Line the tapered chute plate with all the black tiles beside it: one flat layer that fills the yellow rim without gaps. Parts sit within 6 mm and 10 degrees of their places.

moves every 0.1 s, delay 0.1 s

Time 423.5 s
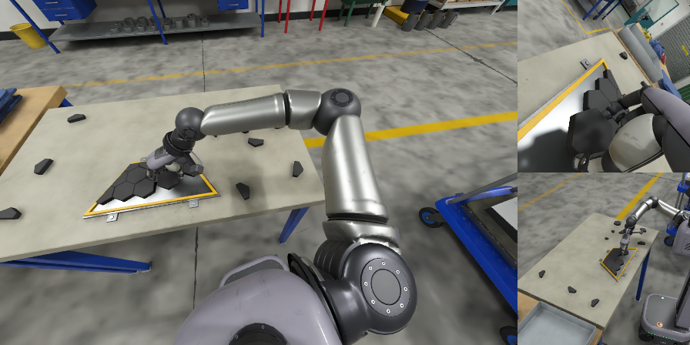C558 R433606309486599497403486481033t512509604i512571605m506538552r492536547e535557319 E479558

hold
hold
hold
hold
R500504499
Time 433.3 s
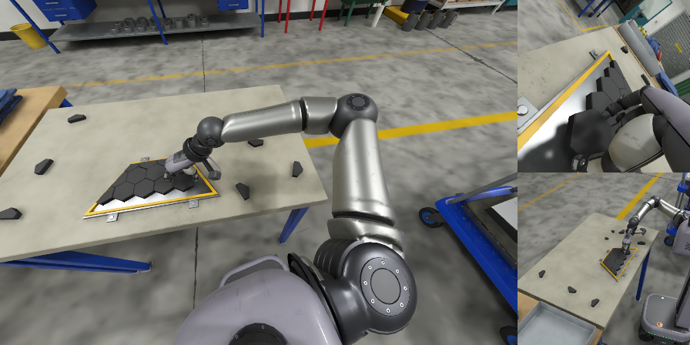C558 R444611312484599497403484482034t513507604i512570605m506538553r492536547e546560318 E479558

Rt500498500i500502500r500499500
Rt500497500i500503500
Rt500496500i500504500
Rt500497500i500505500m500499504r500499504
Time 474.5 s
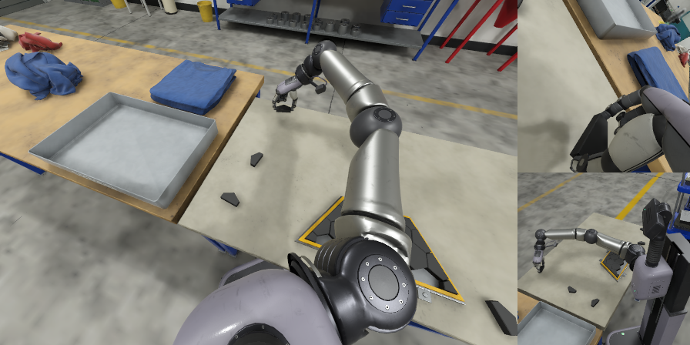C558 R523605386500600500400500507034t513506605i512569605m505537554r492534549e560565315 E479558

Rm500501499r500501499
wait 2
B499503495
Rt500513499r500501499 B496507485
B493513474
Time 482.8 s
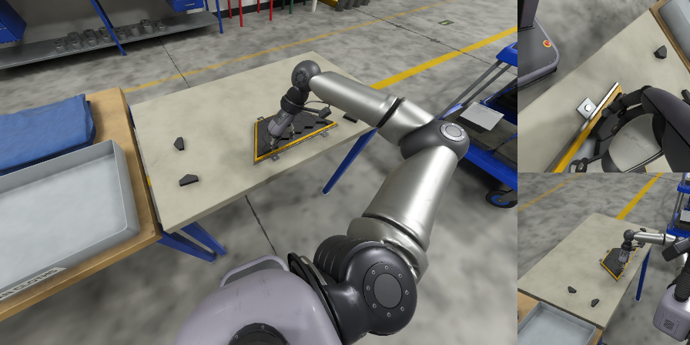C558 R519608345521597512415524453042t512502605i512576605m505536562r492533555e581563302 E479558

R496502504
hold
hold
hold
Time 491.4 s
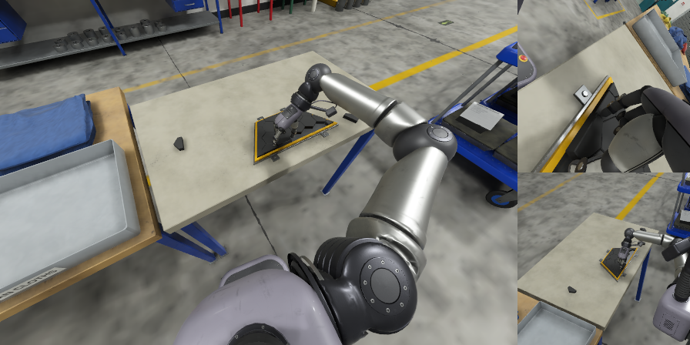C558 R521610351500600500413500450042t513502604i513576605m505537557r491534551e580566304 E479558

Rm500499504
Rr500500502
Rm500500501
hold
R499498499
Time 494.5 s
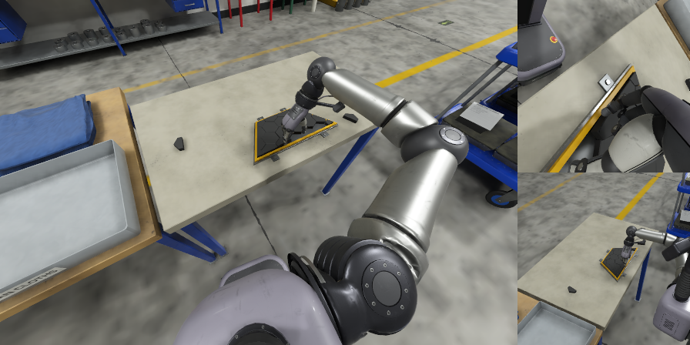C558 R530609353521597512416524452042t513502604i513577606m505537562r492534555e582564302 E479558

R500490498i499500499
R499481499500500499500
R494476500498500503500
R479482499492500513500i501500500
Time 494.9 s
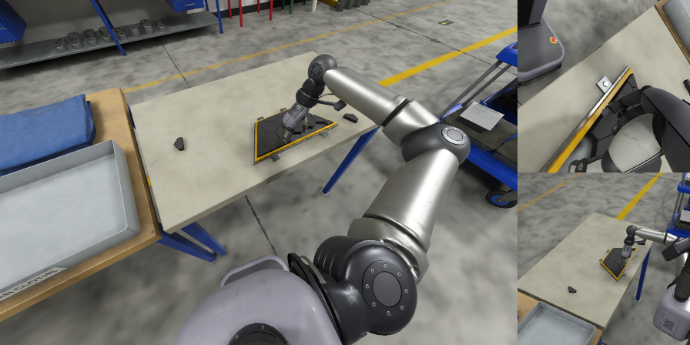C558 R530606352521597512416524452042t513502604i512576605m505537562r492534555e581563302 E479558

R469491497488500521500
R473498497489500519500
hold
R493500499
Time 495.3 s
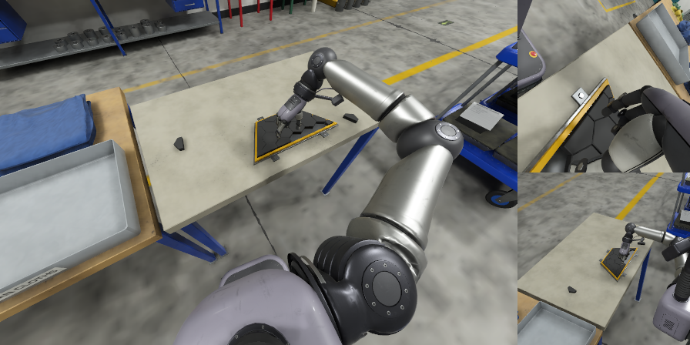C558 R522603351503600501413504450042t513502604i513577605m505537562r492534555e579564304 E479558

hold
hold
hold
hold
R488499499500507500500t500499500i500501500
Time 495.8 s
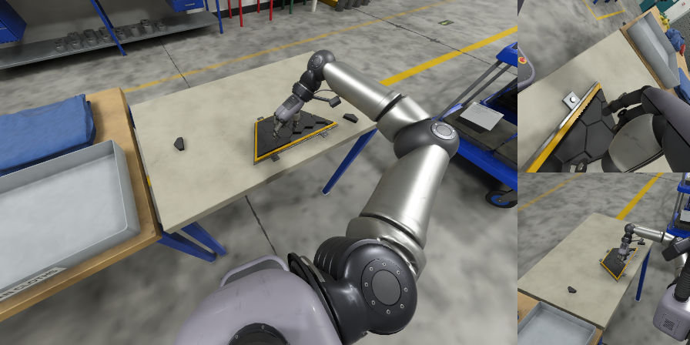C558 R521603351501600500413501450042t513502604i513577605m505537562r492534555e579564304 E479558

R474498499500514500500t500498500i500502500
R453498499500526500500
R436497500500535500500t500499500e491496506
R424498500500542501500e485493510
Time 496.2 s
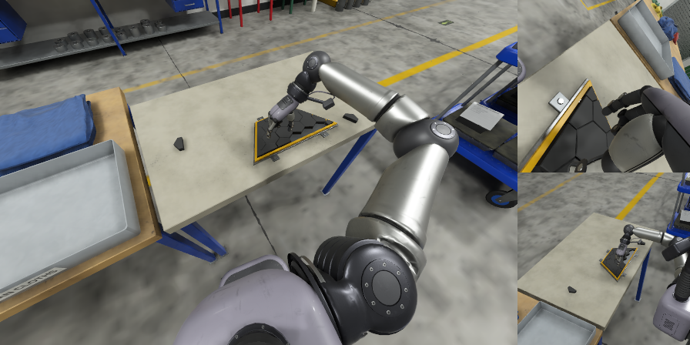C558 R512603352501600500406501466045t513500604i513578605m505537562r492534555e577563305 E479558

R419498500501545501500e479490513
R417499500501546501500
R416500499501546502500
R415502499501546502500
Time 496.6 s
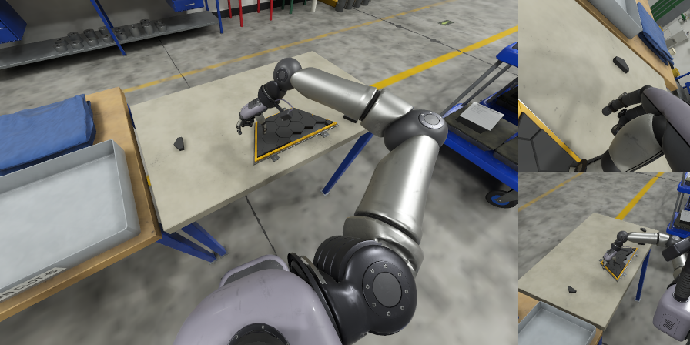C558 R488603352502600499401502513045t513500604i513578605m505537562r492534555e569558310 E479558

R415504499501546502500e435467517
R416506500501546502500e423468514
R416508500502547501500e412474509
R416509500502547501500e403482503
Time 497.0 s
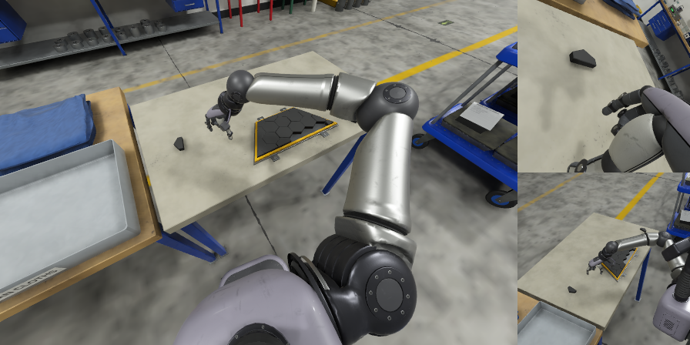C558 R462604352501600498419502559045t513500604i513578605m505537562r492534555e546548315 E479558

R418510500502546501500e398492495
R427509500502540501500e406502489
R441508499502533501500
R462504499502522501500
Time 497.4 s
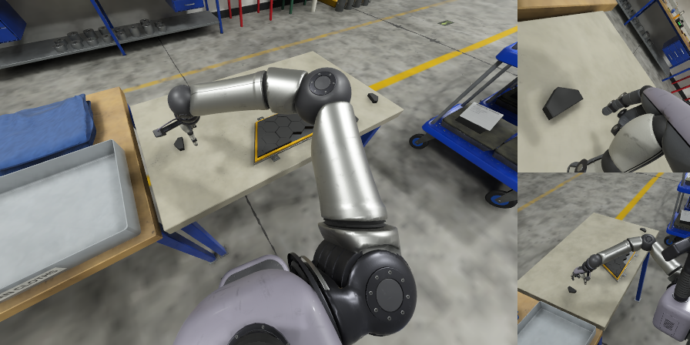C558 R437608353501600498455502589045t513500604i513578605m505537562r492534555e517547313 E479558

R480502499
hold
hold
hold
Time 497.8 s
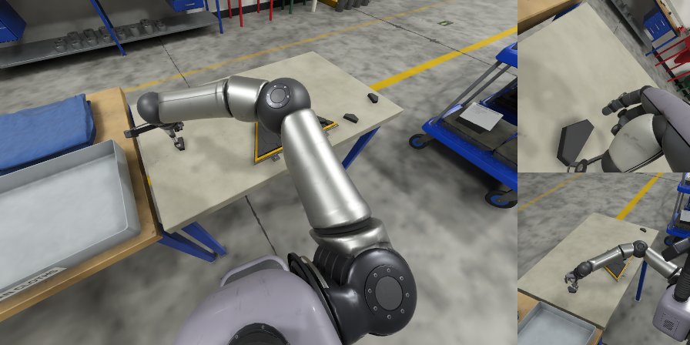C558 R430609353500600499469500595045t513500604i513578605m505537562r492534555e510548311 E479558

hold
R500509498
R501518497t500504500i500494500
R501520497t500505500i500493500
R500516497t500505500i500493500
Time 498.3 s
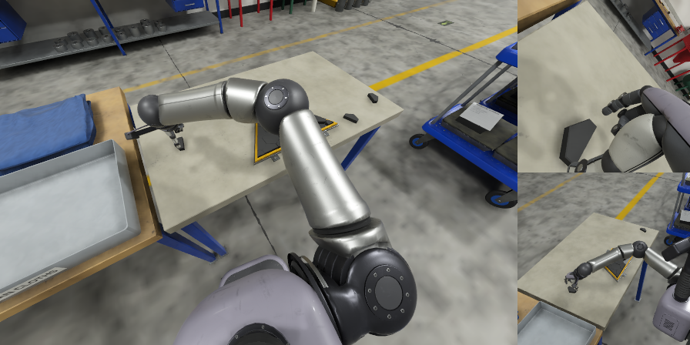C558 R430612353500600500469500595042t513501604i513575605m505537562r492534555e509550312 E479558

R500509498t500504500i500493500
Rt500504500i500494500
Rt500499500i500499500
Rt500504500i500494500r500500499
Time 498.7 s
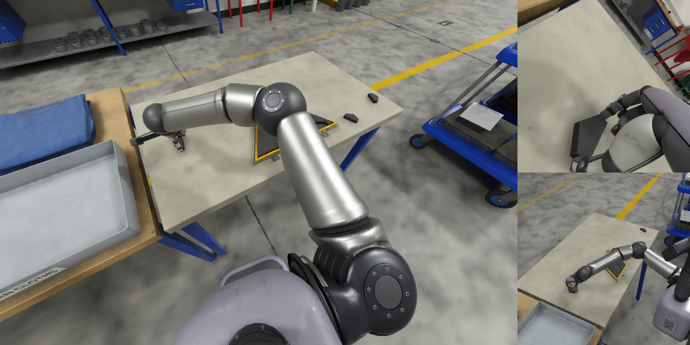C558 R430615352500600500469500595036t512504604i513570605m505537562r492534555e509550312 E479558

Rt501510500i501490500m500500497r500500498
Rt501514500i501486499r500500497
hold
Rt501514499i501486498m500500497r500500498
Rr500500498
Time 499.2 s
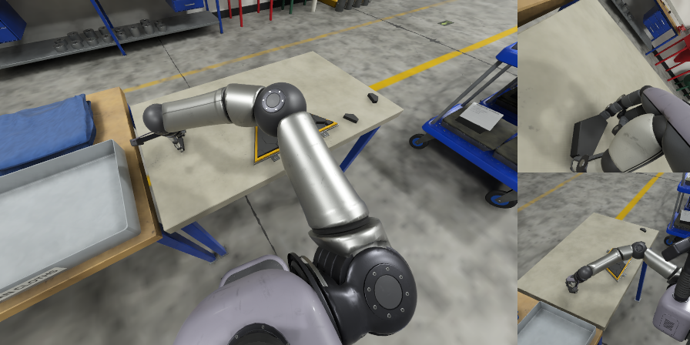C558 R430615352500600500469500595034t513506605i513568605m505537558r492534552e509551312 E479558

Rm500500497r500500498
Rm500500497r500500498
hold
Rm500500498r500500498
R500500500
Ri501487499m500501498r500501498
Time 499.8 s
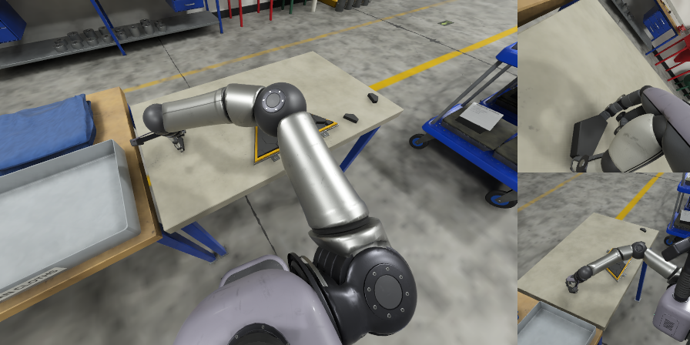C558 R430615352500600500469500595035t513506604i513568605m505537553r492534548e509551312 E479558

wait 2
R500492499501500499500
R502485499r500501499
R511476499500504499500e511489500
R525472500499509500500
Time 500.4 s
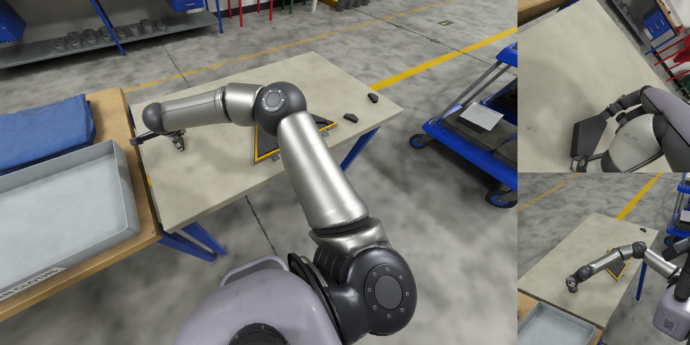C558 R431613352500600500469500595035t513506604i513569605m505538553r492535547e510549311 E479558

R545476502498517500500
R563482503497523500500
R575488503497528499500e549479502
R581491503497530499500e553483501
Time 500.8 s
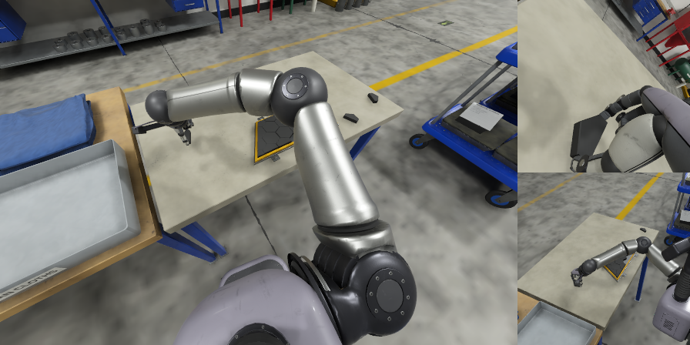C558 R445606353500600498486502599035t513506604i513569605m505538553r492536547e522542312 E479558

R583493504497531500500e554487499
R583495504496532500500e554490496
R583497503496532500500e554493494
R584498503496532500500e553496492
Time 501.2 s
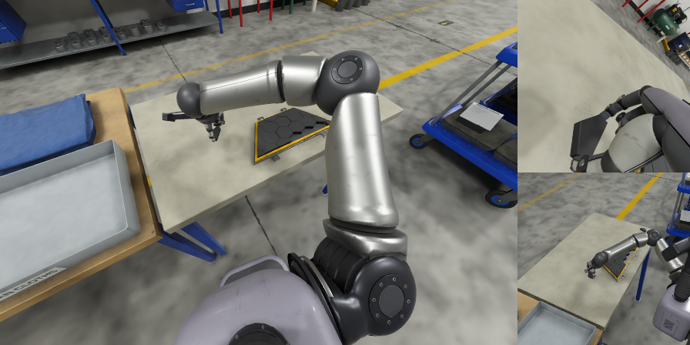C558 R470604355498600495520505598035t513506604i513569605m505538553r492536547e539538311 E479558

R584499503496532501500e554499490
R584500503497532501500e554503488
R583502503497532501500e553507487
R583504503497532501500e552511485
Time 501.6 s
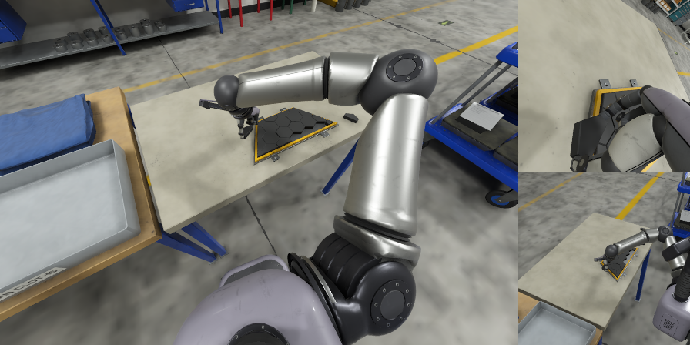C558 R497604356494600492551509585035t513506604i513569605m505538553r492536547e556539308 E479558

R583505503497532502500e551514483
R581506503497531502500e548516481
R572505502497527502500e541516482
R558505501498522501500
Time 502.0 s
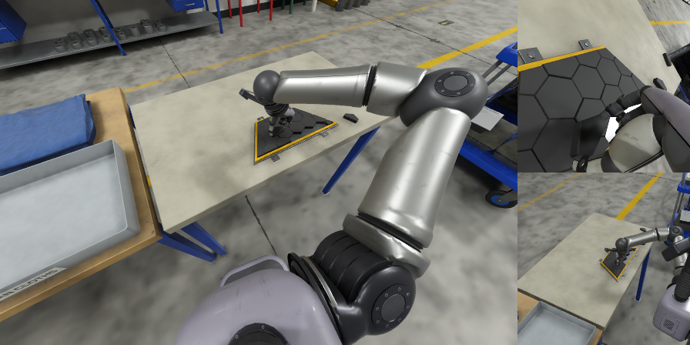C558 R522605357489599492577514563035t513506604i513569605m505538553r492536547e571543302 E479558

R537503500499514501500
R519501500
hold
R501499500500501499500
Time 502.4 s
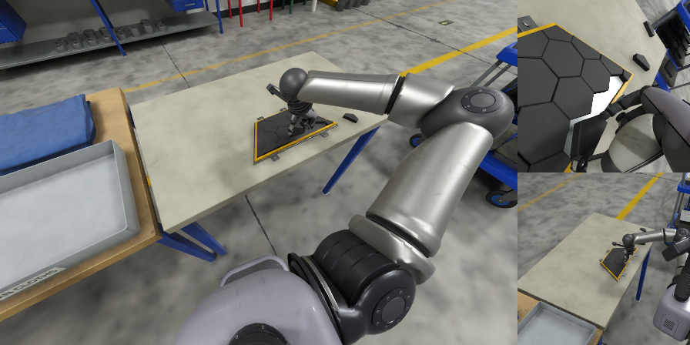C558 R534606358486599492585516550035t513506604i513569605m505538553r492536547e576546300 E479558

hold
hold
R501505500500501500500
R502510501
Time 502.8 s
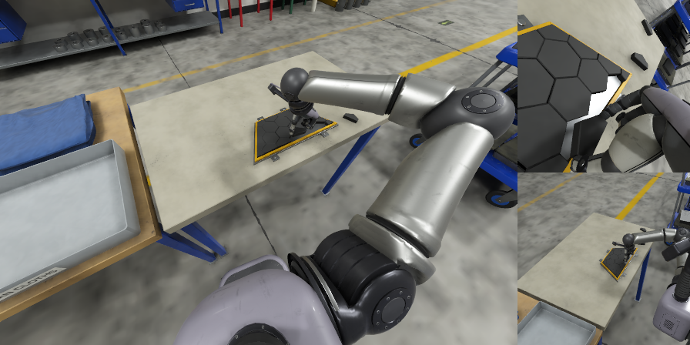C558 R535606358487599492586515549035t513506604i513569605m505538553r492536547e576545300 E479558

R501510502
R500507502
R499506501
R499507500
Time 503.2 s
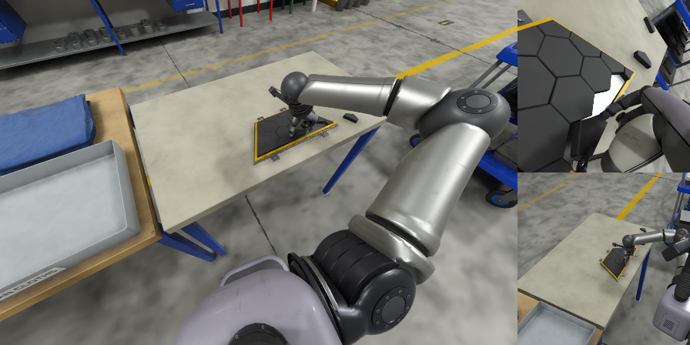C558 R535609359487599492586515549035t513506604i513569605m505538553r492536547e576546301 E479558

R498507499
R497505498t500511500i501489499
Rt500504500i500496500
Rt500499500i500501500
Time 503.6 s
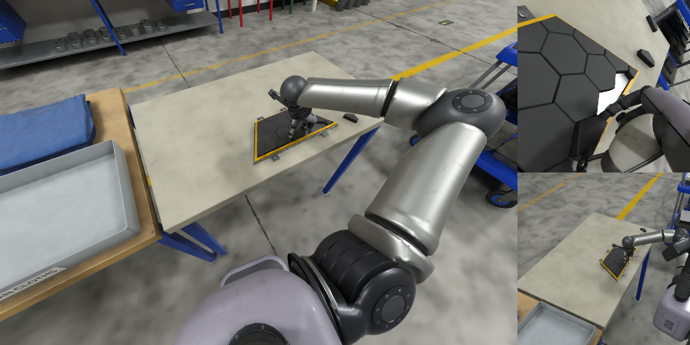C558 R535612359487599492586515549035t513506604i513569605m505538553r492536547e575547301 E479558

Rt500498500i500502500
Rt500497500i500503500
Rt500496500i500504500
Rt500497500i500506500m500499504r500499504
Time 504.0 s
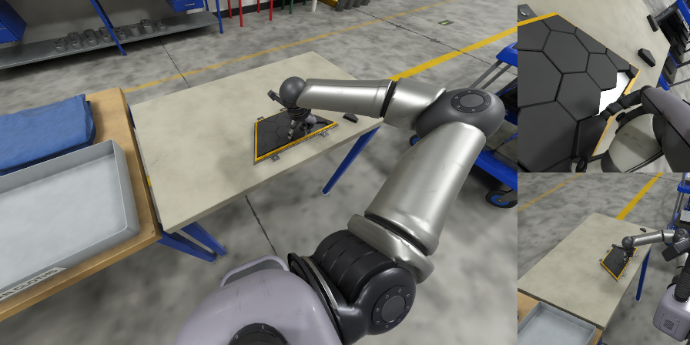C558 R534612358487599492586515549039t513503604i513572605m505538553r492536547e575547301 E479558

Rt500499500m500500505
R499498499t500499500i500504500m500500505r500499505
R499493499t500499500m500500505r500499505
R499488499m500499504
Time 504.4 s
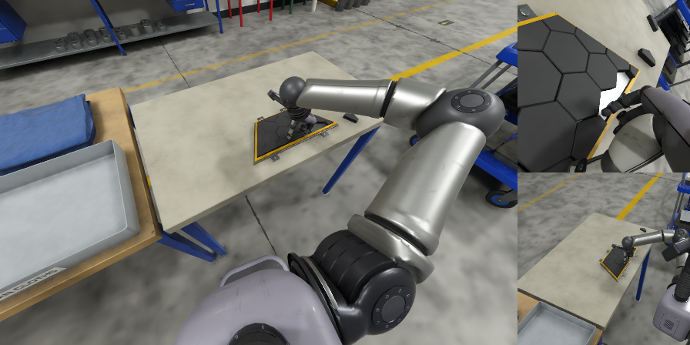C558 R534612358487599492586515549044t513501604i513577606m505537558r492534552e575546301 E479558

R499484499i500501500m500499504
R500483499r500500501
R500487499r500500501
hold
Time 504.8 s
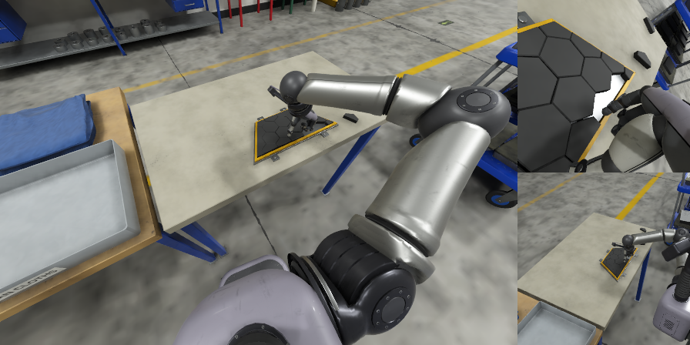C558 R534607358487599493586515549045t513500604i513578606m505536562r492534555e576545300 E479558

hold
hold
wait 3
R498499500
hold
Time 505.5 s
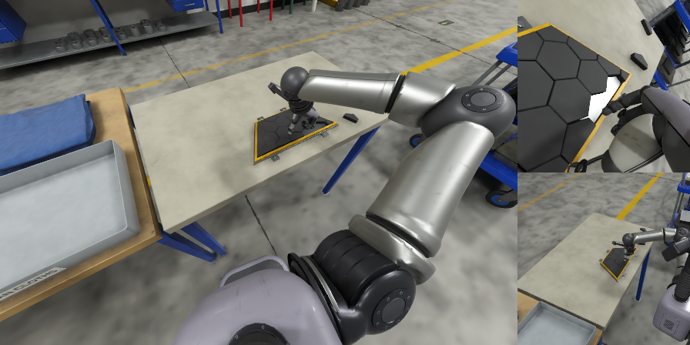C558 R534606358487599492586515549045t513500604i513579606m505536563r492534555e576545300 E479558

hold
R499499499
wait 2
B502497497
B507489487
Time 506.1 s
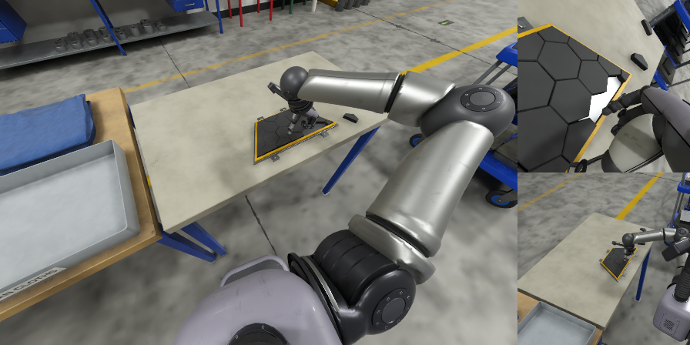C558 R534606358487599492586515549045t513500604i513579606m505536563r492534555e576545300 E479558

B514476472
B521464459
B526455449
B529449442
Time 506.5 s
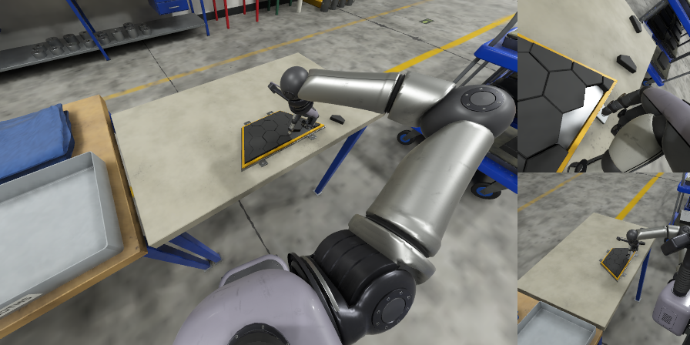C558 R535606359487599493586515549045t513500604i513579606m505536563r492534555e580545302 E479558

B530447439
B529448440
B526453446
B522461455
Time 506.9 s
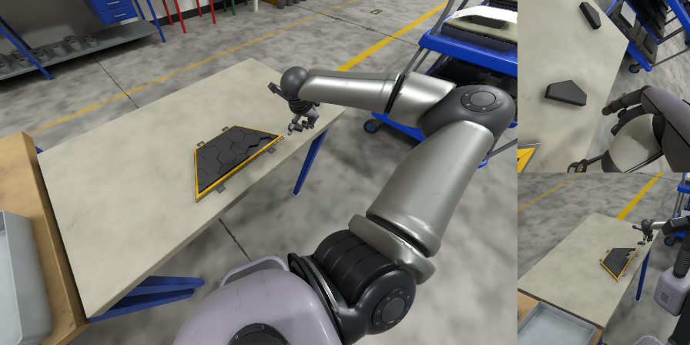C558 R534606358486599492586516549045t513500604i513579606m505536563r492534555e579545300 E479558

B517472467
B510484480
hold
hold
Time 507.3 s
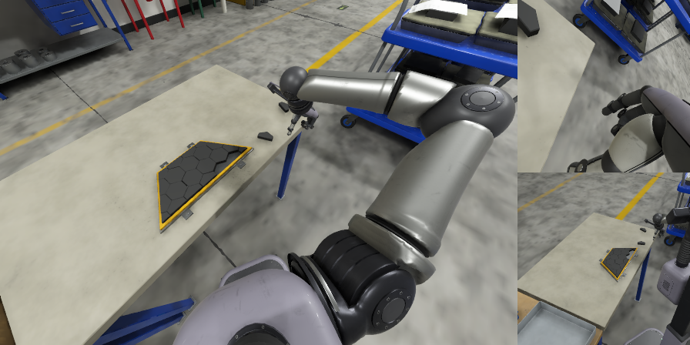C558 R534606358486599492586516549045t513500604i513579606m505536563r492534555e575544299 E479558

hold
hold
hold
hold
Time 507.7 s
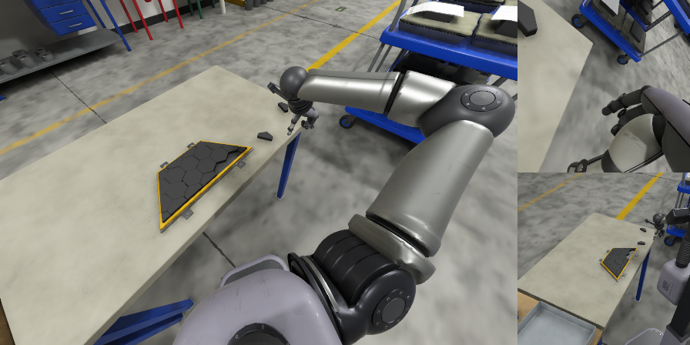C558 R534606358487599492586515549045t513500604i513579606m505536563r492534555e576545300 E479558

hold
R497498507501492499500
R495497516501483498500
R492495530502470498500
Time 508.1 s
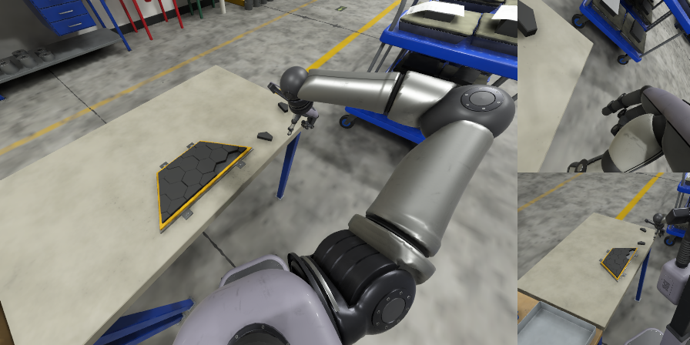C558 R534606359487599492584515552045t513500604i513579606m505536563r492534555e575544301 E479558

R489494542503458497500
R487494550504450497500
R487496553505446497500e495510509
R487499554506445498500e495514511
